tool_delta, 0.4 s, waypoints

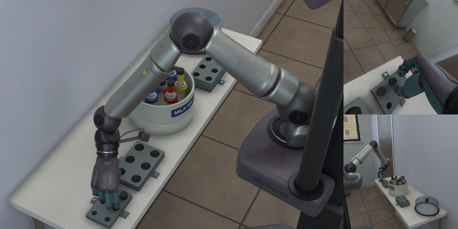R -168 1305 970, -1 100 -1, -2 -1 -100, 29, tips 15 25 124, 24 69 126, 6 69 125, -10 40 66, -21 39 59. Base. Camera 1365, 0 71 71, 100 0 0

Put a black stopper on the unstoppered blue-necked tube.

R500500525501500500501t500500500i500500500m500500500r500500500l500500500 B500500500
